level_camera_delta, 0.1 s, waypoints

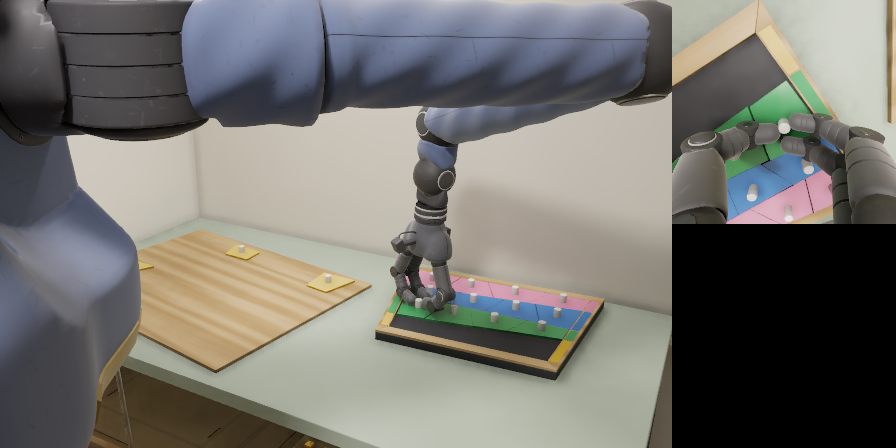R 164 576 1166, -5 100 3, -52 -5 85, 4, tips 0 -16 158, 15 15 161, -15 7 158. Base. Camera 600, 0 33 94, 100 0 0

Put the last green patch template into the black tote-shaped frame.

R500498501500499499517t500489501i500509500m500515501 B500500500
